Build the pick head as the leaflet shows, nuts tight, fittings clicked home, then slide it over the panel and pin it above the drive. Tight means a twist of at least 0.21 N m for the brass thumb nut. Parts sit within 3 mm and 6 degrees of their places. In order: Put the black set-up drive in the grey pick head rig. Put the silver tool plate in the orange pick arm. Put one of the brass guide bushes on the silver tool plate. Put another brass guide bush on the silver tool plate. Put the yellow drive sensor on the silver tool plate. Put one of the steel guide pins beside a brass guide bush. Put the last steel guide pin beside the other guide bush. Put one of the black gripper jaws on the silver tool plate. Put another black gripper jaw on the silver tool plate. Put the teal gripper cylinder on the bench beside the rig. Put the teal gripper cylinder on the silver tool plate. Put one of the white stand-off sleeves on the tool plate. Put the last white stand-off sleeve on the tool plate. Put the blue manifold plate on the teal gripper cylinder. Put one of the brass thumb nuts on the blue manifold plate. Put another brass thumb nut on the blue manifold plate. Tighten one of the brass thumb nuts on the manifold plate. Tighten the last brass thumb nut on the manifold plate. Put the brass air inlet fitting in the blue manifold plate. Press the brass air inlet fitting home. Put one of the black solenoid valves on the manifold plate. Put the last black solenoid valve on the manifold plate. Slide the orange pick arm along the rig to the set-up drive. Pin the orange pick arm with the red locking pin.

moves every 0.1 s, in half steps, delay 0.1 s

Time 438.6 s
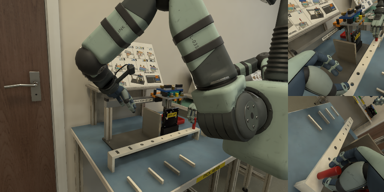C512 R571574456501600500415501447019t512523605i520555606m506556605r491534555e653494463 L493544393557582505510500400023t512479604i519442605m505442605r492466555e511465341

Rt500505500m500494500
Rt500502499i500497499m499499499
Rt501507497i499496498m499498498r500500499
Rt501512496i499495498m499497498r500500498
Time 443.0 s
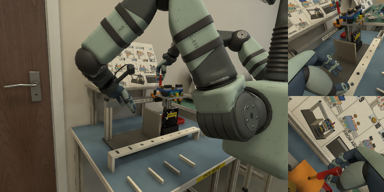C512 R526524487501600502441499581008t512529604i520550605m505550605r491536547e604475440 L493544392557582505510500400023t512479604i519442605m505442605r492466555e511465341

hold
R503500498
hold
hold
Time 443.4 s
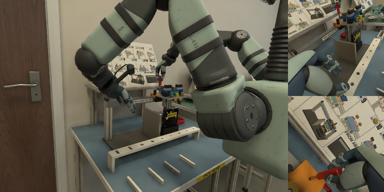C512 R525525486502600503441499581008t512529604i520550605m505550605r491536547e603475440 L493544392557582505510500400023t512479604i519442605m505442605r492466555e511465341

hold
R503500498502500499500
R504502500
R503504501
R503504501
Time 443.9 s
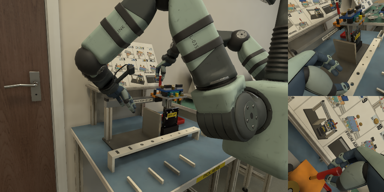C512 R525525486503600504441498581008t512529604i520550605m505550605r491536547e603475440 L493544392557582505510500400023t512479604i519442605m505442605r492466555e511465341

hold
R504502500
R503506498
R503508498
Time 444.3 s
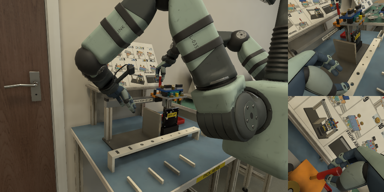C512 R525526486503600504441499581008t512529604i520550605m505550605r491536547e603475440 L493544392557582505510500400023t512479604i519442605m505442605r492466555e511465341

R502510499
R503510501
R504510500
R504508500
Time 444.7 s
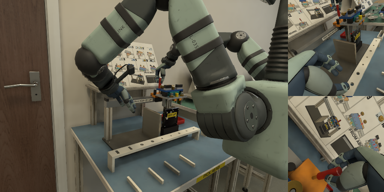C512 R525529486503600504441499581008t512529604i520550605m505550605r491536547e603475441 L493544392557582505510500400023t512479604i519442605m505442605r492466555e511465341

R503508498
R503510498
R503510498
R502510499
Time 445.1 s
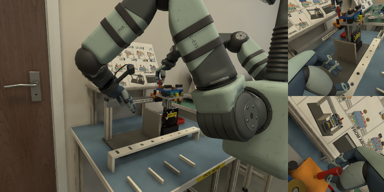C512 R525531486503600504441498581008t512529604i520550605m505550605r491536547e604476442 L493544392557582505510500400023t512479604i519442605m505442605r492466555e511465341

R503510501
R504510500
R504508500
R503508498
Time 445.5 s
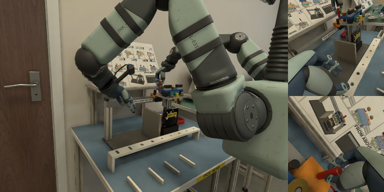C512 R525533486503600504441498581008t512529604i520550605m505550605r491536547e604477443 L493544392557582505510500400023t512479604i519442605m505442605r492466555e511465341

R503510498
R503510498
hold
hold
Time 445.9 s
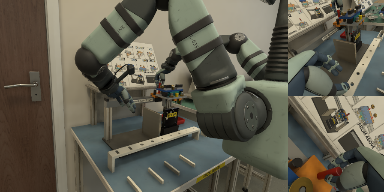C512 R525535486503600504441498581008t512529604i520550605m505550605r491536547e604477443 L493544392557582505510500400023t512479604i519442605m505442605r492466555e511465341

hold
Rt501506498i499496499m500496498
Rt500501500i500499500m500499500
Rt500499500i500501500m500501500
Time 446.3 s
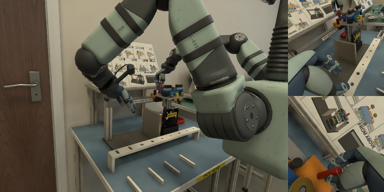C512 R525535486503600504441498581009t512528604i520550605m505550605r491536547e604477443 L493544392557582505510500400023t512479604i519442605m505442605r492466555e511465341

hold
R503500501t500499500i500501500m500501500
Ri500501500m500501500
Rt500495500i500506500m500505500
Rt500494500i500506500m500507500r500499504
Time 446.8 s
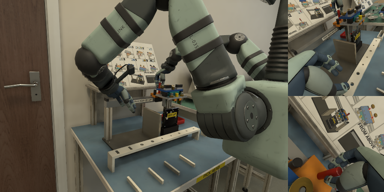C512 R525535486503600504441499581013t512527604i520552606m505552605r491536547e604477443 L493544392557582505510500400023t512479604i519442605m505442605r492466555e511465341

Rm500505500
Rr500499504
Rr500499504
Rr500499504
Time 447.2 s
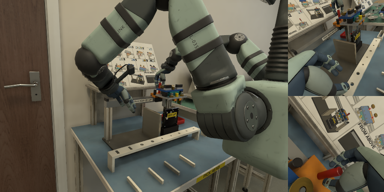C512 R525535486503600504441499581024t512521604i520558606m505558605r491535551e604477443 L493544392557582505510500400023t512479604i519442605m505442605r492466555e511465341

R504488500
R504470500
R505454497r500500501
R508446493
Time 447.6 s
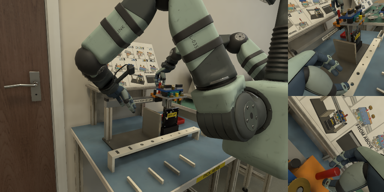C512 R525533486503600504441498581024t512521604i520558606m505558605r491534555e604476442 L493544392557582505510500400023t512479604i519442605m505442605r492466555e511465341

R522450482
R543458463
R565464448
R577464441e579466493
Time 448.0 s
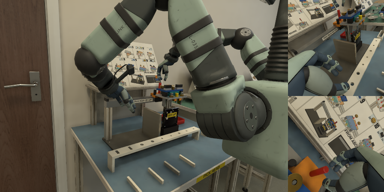C512 R531522481503600504441498581024t512521604i520558606m505558605r491534555e612469438 L493544392558582505510500400023t512479604i519442605m505442605r492466555e511465341

R580462439e580470490
R578458439e576474483
R569460444
R557464451
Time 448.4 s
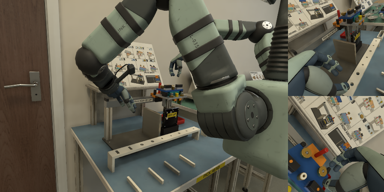C512 R547514469502600505441498581024t512521604i520558606m505558605r491534555e629463435 L493544392557582505510500400023t512479604i519442605m505442605r492466555e511465341

R543472463
R530480476
R518488487
hold
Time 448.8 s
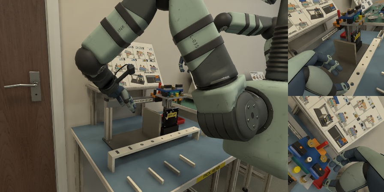C512 R554509462503600504441498581024t512521604i520558606m505558605r491534555e635462432 L493544392557582505510500400023t512479604i519442605m505442605r492466555e511465341

R503498498
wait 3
R504500500
hold
hold
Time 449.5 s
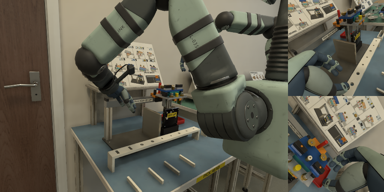C512 R555509462503600504441498581024t512521604i520558606m505558605r491534555e635461431 L493544392557582505510500400023t512479604i519442605m505442605r492466555e511465341

hold
hold
hold
hold
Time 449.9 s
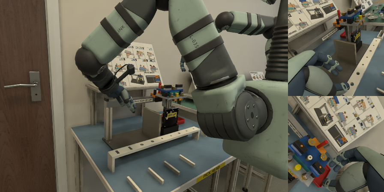C512 R555509462503600504441498581024t512521604i520558606m505558605r491534555e635461431 L493544392557582505510500400023t512479604i519442605m505442605r492466555e511465341

hold
hold
hold
hold
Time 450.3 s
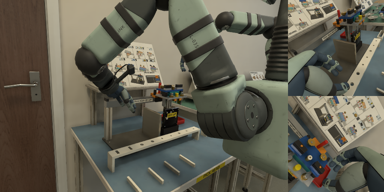C512 R555509462503600504441498581024t512521604i520558606m505558605r491534555e635461431 L493544392557582505510500400023t512479604i519442605m505442605r492466555e511465341

done
